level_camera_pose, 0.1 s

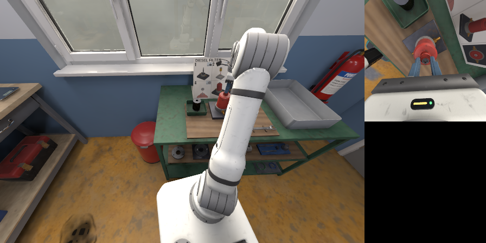R 279 442 644, 0 100 0, 40 0 91, 25. Camera 640, 0 76 65, 100 0 0
R570610411500600500540500591025

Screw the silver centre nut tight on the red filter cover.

R570610411500600501487499599025
